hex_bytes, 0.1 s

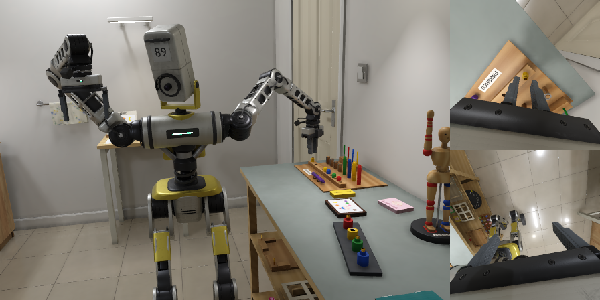R -433 162 1154, 0 100 0, -99 0 -13, 110. L 403 478 1790, 0 100 0, 79 0 62, 24. Base. Camera 559, -1 24 97, 100 5 0

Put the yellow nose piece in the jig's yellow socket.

80080080080080080000080280D873800800800C77800800800
